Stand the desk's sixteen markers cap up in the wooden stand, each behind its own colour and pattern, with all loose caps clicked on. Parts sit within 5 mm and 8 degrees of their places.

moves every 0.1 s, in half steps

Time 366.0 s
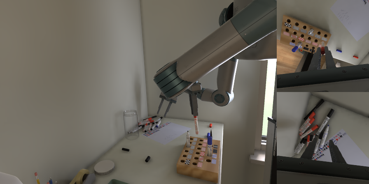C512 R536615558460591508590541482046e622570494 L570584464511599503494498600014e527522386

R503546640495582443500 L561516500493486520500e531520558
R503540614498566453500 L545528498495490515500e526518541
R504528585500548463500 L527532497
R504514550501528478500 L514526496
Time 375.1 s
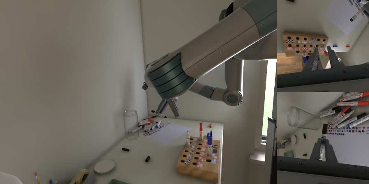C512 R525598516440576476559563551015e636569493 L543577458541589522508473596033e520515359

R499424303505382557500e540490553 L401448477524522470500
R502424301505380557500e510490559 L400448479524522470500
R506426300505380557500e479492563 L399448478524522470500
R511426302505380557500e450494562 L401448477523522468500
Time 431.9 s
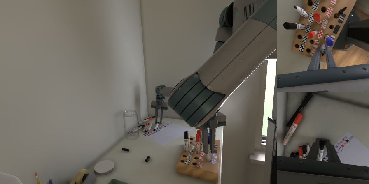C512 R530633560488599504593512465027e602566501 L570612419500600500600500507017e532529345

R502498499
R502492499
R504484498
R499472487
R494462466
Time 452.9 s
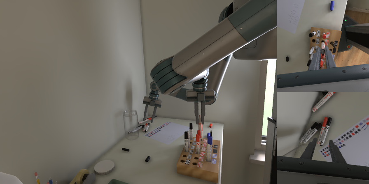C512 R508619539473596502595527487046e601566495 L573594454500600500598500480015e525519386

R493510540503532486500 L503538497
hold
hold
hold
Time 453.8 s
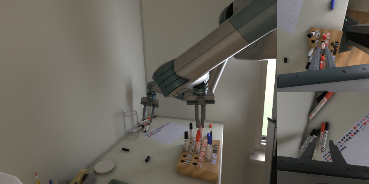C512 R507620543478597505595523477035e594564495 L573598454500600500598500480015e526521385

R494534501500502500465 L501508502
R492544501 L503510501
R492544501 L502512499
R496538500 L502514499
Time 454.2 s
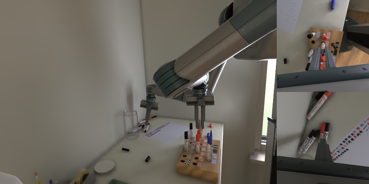C512 R506627543478597505595522477000e593564496 L573599455500600500598500480015e527522385

R502526499 L501514497
R507518497 L501516497
R516510496 L501526497
R523508492 L501540497
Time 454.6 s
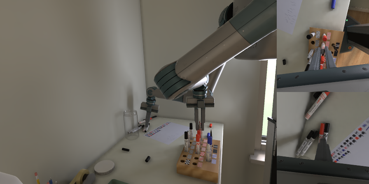C512 R506630543478597505595523477000e594564495 L573602455500600500598500480015e528523384

R527508491 L501552497
R528508490 L502554499
R528504490 L502542499
R527498491499500498500 L502526499
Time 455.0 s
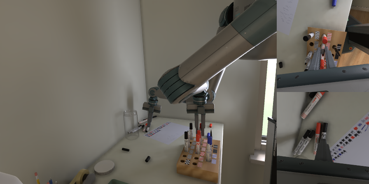C512 R510630542478597506594523477000e598566494 L573610455500600500598500480015e530527384

R520480485498500494500
R509462481498500490500
R497452473496500486500
R490456467497500482500
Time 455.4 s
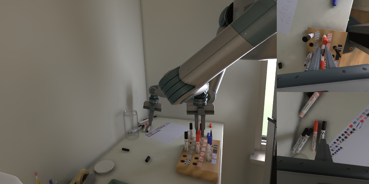C512 R512627540481598504595519476000e597566493 L573611455500600500598500480015e530528384

R490470472
R495484483498500490500
R499492492
R501496497
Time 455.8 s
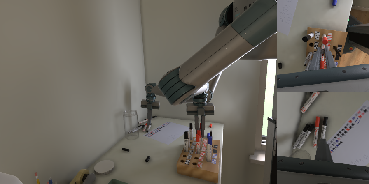C512 R510624537488599503596512476000e593564492 L573611455500600500598500480015e530528384

hold
hold
R499508498500500500522
R497518499
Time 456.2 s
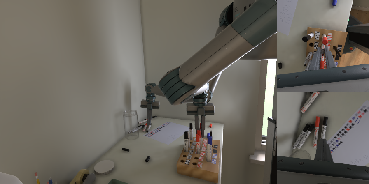C512 R510624537488599503596512476015e592564493 L573611455500600500598500480015e530528384

R497530499
R496536500
R496536500
R496534500
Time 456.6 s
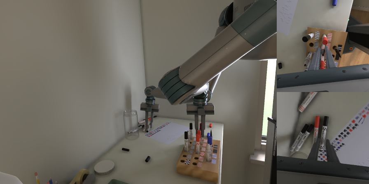C512 R509630537488599503596512476022e592564493 L573611455500600500598500480015e530528384

R497528499
R499522498
hold
hold
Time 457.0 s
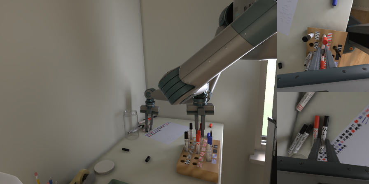C512 R509633537488599503596512476022e591564493 L573611455500600500598500480015e530528384

R502500499
hold
hold
L501498497
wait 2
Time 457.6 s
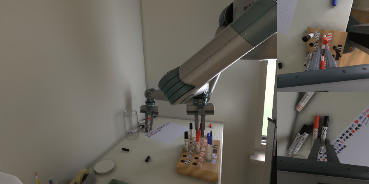C512 R509634537488599503596512476022e591564493 L573611455500600500598500480015e530528384

hold
R501498497500500500487 L502498499500500500518
hold
hold
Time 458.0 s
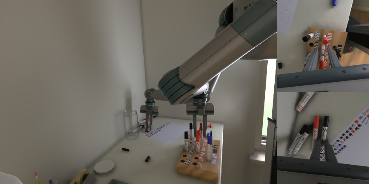C512 R509634537488599503596512476015e591564493 L573611455500600500598500480033e530528384

hold
R501492497 L501494497
R504478498 L501480497
R507454491500494504500 L501454497
R511428474500482511500 L498422496500498500500
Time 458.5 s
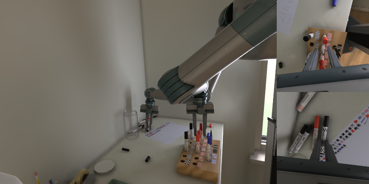C512 R509631537488599503596512477015e592564493 L573609455500600500598500480033e530527384

R516410445499464522500 L491398493498492496500
R522402408497438538500 L474390485495480489500
R529402375493416551500 L455398476491464480500
R534404351494400561500 L433410465487448471500
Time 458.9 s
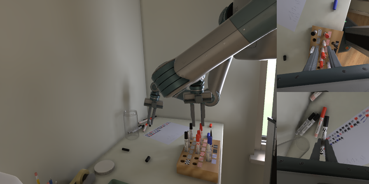C512 R512618526472596497596528502015e604568489 L570593454505600499599495488033e525520381

R537408337491392567500 L418420461484436463500
R540410329490388569500 L408424458481428460500
R545414324490388569500 L405426460480426458500
R549414325489386572500 L403426461482426458500e479464420
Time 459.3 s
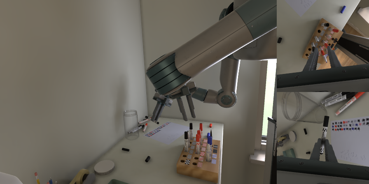C512 R517604501450582470566558549015e627570489 L556581448526596495594476525033e520515369

R554414325489386572500 L402426463482426458500
R557414328489386572500 L402426463483426460500
R561414326489386572500e525492559 L403424465483426460500
R566416328488386570500e497494554 L401424466481424460500
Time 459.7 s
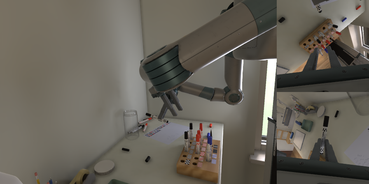C512 R525591475452561437503574568015e638569497 L541570442548588501569462561033e518510357

R569420334488388570500e469496544 L401424466482426458500
R568424343490392567500e447498538 L402426468482426458500
R562434365490404559500e436498527 L412434472484432461500
R548450399493428544500 L438456481487442469500
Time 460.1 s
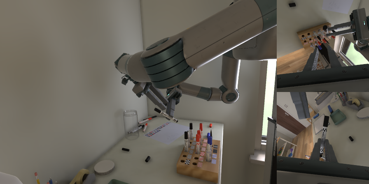C512 R535580450478544413443566548015e633568503 L526559437563576515530457585033e517506349

R534468436495452528500 L471486493490458476500
R521482467498474516500 L511520506494474485500
L537540515
R505496496 L546544517
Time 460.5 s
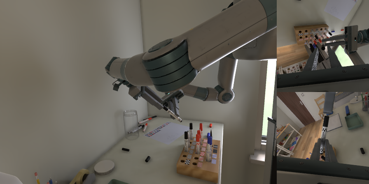C512 R539576442491540409427559534015e628568504 L523559437567570524509459591033e518508346

L539536514
hold
L512510502
hold
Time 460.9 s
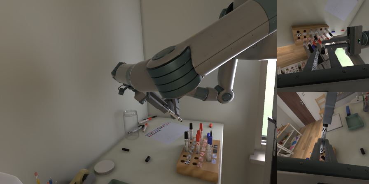C512 R539576442491540409426559533015e628568504 L528564439567570525509460591033e520512346

R502498499
hold
hold
L503498501500500500476
hold
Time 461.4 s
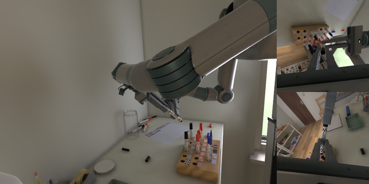C512 R539576442491540409426559533015e628568504 L528564439567570525509460591015e520512346

hold
hold
hold
L504498498500500500494
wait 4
R502498499500500500531
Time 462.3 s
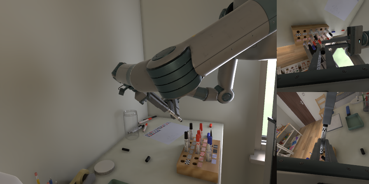C512 R539576442491540409426559533015e628568504 L528564439567570525509460591015e520512346

hold
hold
hold
R502496506 L498496496501500502500
R502492521500502500500 L491490489501502502500
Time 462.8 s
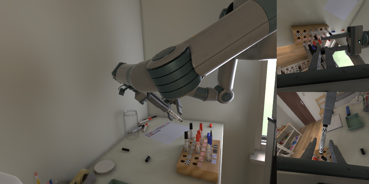C512 R539576442491540409426559533046e628568504 L528564439567570524509460591015e520512346

R498490546500510496500 L485486480502508506500
R486496580500526485500e518494527 L487490471504520514500
R469510611502548473500e531494522 L497502467507534521500
R447534636502572460500e542498506 L513516464510548528500
